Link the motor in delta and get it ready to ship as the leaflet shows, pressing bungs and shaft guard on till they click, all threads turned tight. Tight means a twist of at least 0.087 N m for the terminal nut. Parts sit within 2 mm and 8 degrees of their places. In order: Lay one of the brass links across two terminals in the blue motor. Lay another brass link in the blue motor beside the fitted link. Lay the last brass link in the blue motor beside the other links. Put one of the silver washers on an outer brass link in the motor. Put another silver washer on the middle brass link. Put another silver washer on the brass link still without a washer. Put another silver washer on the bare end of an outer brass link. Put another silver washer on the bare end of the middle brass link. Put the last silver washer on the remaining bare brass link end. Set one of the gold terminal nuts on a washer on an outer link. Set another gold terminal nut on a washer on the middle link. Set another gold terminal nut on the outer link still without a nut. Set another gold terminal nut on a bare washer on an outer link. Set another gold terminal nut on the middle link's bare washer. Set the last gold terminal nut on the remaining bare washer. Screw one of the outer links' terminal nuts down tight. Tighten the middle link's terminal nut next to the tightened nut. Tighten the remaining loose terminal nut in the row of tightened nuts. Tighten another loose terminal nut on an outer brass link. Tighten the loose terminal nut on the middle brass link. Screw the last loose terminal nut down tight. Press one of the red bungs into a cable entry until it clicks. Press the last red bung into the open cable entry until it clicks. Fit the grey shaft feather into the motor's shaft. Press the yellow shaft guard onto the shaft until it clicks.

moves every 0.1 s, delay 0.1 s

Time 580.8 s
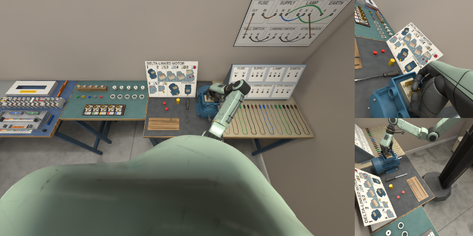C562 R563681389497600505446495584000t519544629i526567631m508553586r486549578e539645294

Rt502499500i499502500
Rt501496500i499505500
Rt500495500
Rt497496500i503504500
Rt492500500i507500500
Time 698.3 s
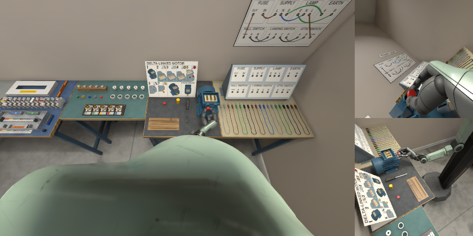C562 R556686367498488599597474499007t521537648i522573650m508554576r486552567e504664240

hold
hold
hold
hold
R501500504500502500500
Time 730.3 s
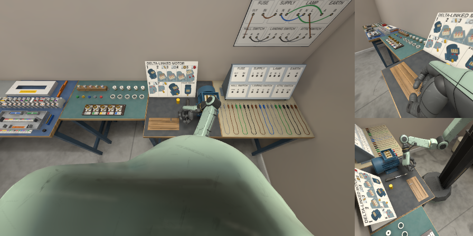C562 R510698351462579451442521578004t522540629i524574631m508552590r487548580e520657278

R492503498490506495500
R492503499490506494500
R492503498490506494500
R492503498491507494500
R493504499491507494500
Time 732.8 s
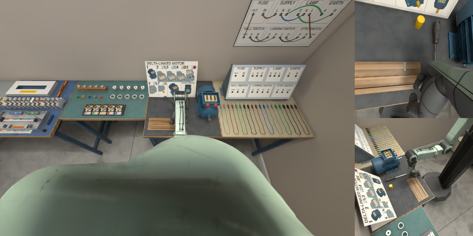C562 R493710351461572442550569552004t522540629i524574631m508552590r487548580e505657281

R496505504501512490500
R496505505502512490500
R496505505504512490500
R496504505504512490500
R496504505505512490500
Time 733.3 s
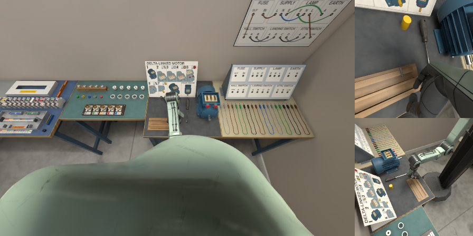C562 R491713354464581454573555540004t522540629i524574631m508552590r487548580e502657280

R496504506506512490500
R496503506506512491500
R496503506507512491500
R496503507508512491500
R496503507509512491500
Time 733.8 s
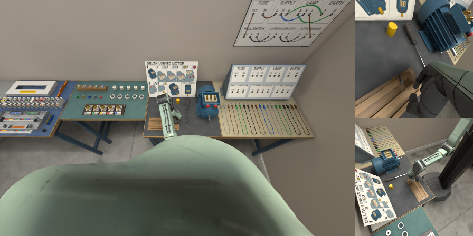C562 R489716359471592472589536527004t522540629i524574631m508552590r487548580e498658279

R496502507509512491500
R496503507510512491500
R496503507510512491500
R496502507510511492500
R496502508511511492500
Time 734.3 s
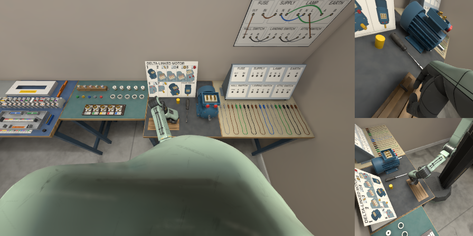C562 R488717364484599495598516509004t522540629i524574631m508552590r487548580e495658278

R496503508511512491500
R496503507510511491500
R496504507509509493500
R499508504506507495500
R502510502503504497500
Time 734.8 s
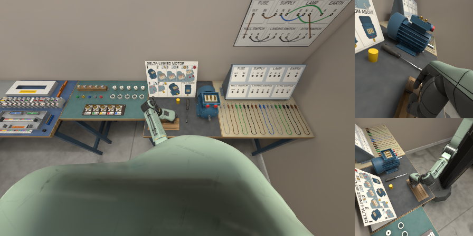C562 R486720369500599515600501491004t522540629i524574631m508552590r487548580e490657280

R502507501
hold
hold
R503503499500499500500
R506507499500498500500
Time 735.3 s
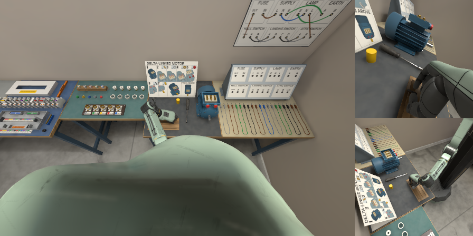C562 R487722369502599517599500489004t522540629i524574631m508552590r487548580e489656281

R506508500
R503507500
hold
hold
R500500500
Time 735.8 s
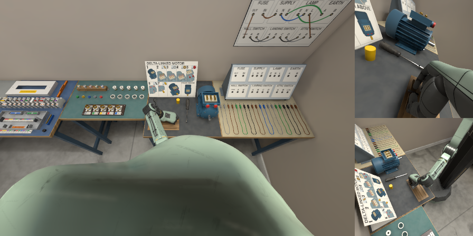C562 R489725369502599517600500491004t522540629i524574631m508552590r487548580e490657280

hold
Rt500503500i500498500
Rt500506500i500495500
hold
Rt500504500i501495500
Rt500503500i501495500
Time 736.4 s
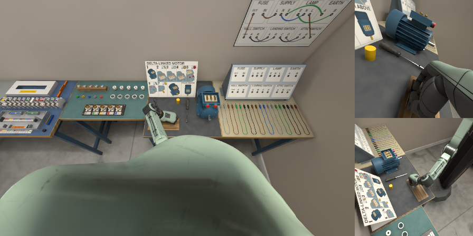C562 R489725369502599517600500491000t522545629i524569631m508552590r487548580e490657280

Rt500503500i501495500
Rt500504500i500495500
Rt500501499i500499499
Rt501503497i501497497m500500497r500500498
Rt501505496i501494496m500499496r500500496
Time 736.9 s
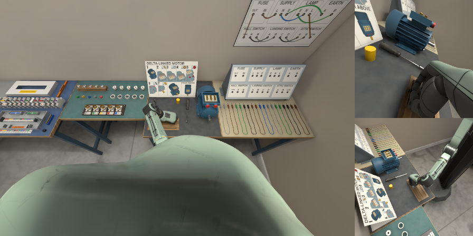C562 R489725369502599517600500491000t522546630i525566632m508552590r487548580e490657280

hold
Rt501506497m500500496r500500496
Rm500500496r500500497
Rm500500496r500500497
Rm500500496r500501497
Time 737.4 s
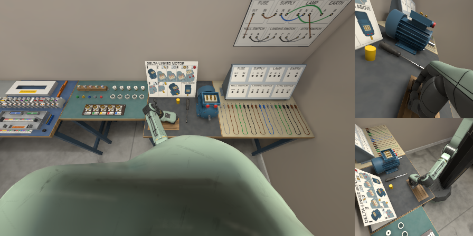C562 R489725369502599517600500491000t522546629i525566631m508552583r487548574e490657280

R500499500
R500492500m500500496r500501497
R502485499
R511480493m500501497r500501497
R522478486
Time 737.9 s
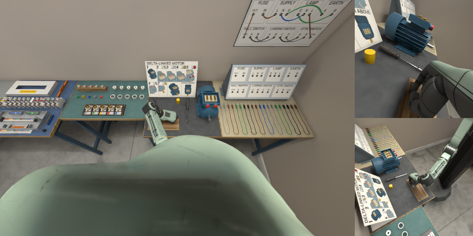C562 R490721368502599517600500491000t522546629i525566631m508552578r487550570e491657279

R532478480
R539480476m500502499r500502499
R541481475
R542481476
R544482479
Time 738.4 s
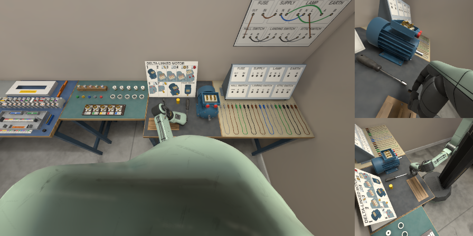C562 R509709357501599517600501491000t522546629i525566631m508554576r486552567e499662265

R546484484
R549486491
R550489498
R550493507
R550496514
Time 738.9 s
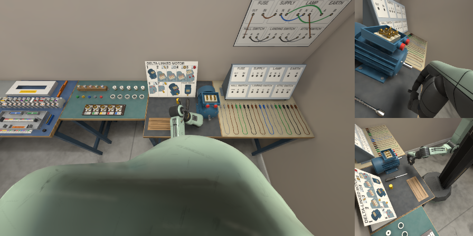C562 R535701351501599517600501491000t522546629i525566631m508554576r486552567e505663256

R549498519
R547500521
R541502519
R533503515
R520507509
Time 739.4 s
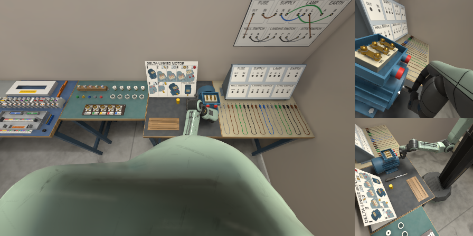C562 R560701361501599517600501491000t522546629i525566631m508554576r486552567e510662266

R507511504
R500509501
hold
hold
hold
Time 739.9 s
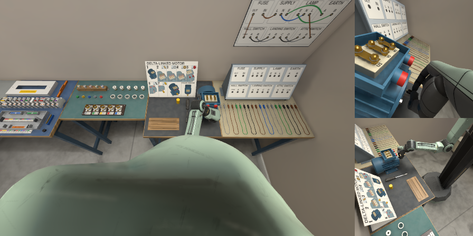C562 R563705362502599517600500491000t522546629i525566631m508554576r486552567e511661268

R500501501500502500500
R500503501500503500500
R500503501
R499503501
R499502500
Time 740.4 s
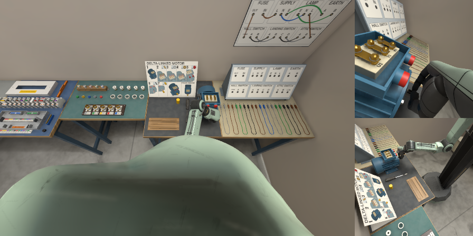C562 R563706363502599517599500488000t522546629i525566631m508554576r486552567e511661269

hold
hold
R500501500
hold
hold
hold
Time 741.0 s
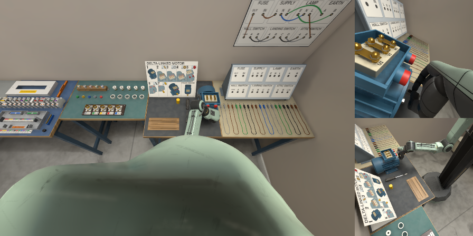C562 R563707363502599517599500488000t522546629i525566631m508554576r486552567e511661269

R501500500
hold
R500501500
hold
R500501500
R500501500
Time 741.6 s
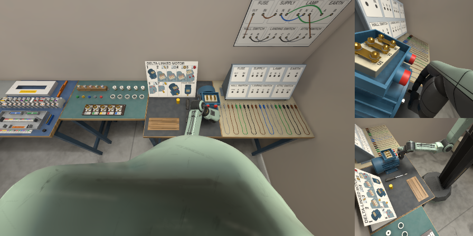C562 R563707363502599517599500488000t522546629i525566631m508554576r486552567e511661269

hold
hold
hold
Rt501503499i501497498
Rt499500500i500499500
Rt500499500i500501500
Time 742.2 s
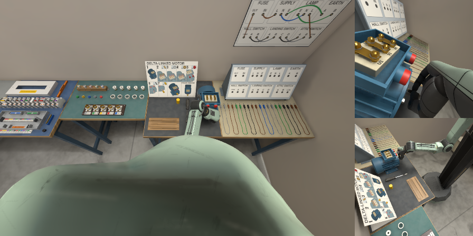C562 R563707363502599517599500488000t522546629i525566631m508554576r486552567e511661269

hold
Rt500498500i500502500
Rt500498500i500502500
Rt500494500i499505500m500500501r500500501
Rt500493500m500499506r500498505
